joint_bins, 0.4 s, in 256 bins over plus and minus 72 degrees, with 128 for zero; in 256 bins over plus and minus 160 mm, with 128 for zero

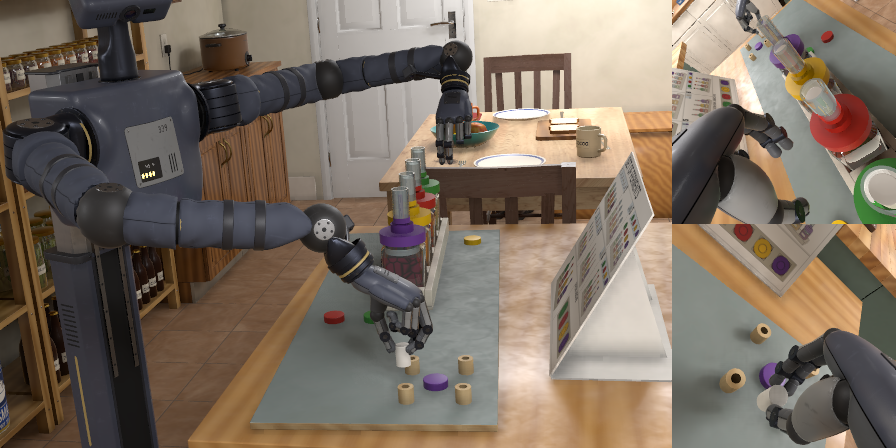R joints 80 24 -91 65 72 -46 20, 704 -92 80, 0 1 -100, 89 46 0, 15, tips 14 32 124, 24 62 126, 6 61 125, -10 40 62, -21 39 56. L joints 96 84 -88 72 125 -90 -76, 450 530 226, 0 -1 -100, -39 92 -1, 50, tips 15 -14 125, 24 -80 126, 7 -79 126, -10 -40 64, -22 -40 59. Torso joints 674. Base. Camera 1445 -1230 669, -57 77 -28, 81 58 -8

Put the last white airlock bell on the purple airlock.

139 123 127 147 122 114 151 0 129 131 127 127 127 128 128 127 128 128 128 126 128 128 126 114 122 109 108 144 152 109 133 128 128 128 128 128 128 128 128 128 128 128 129 129 129 129 129 128 128 128
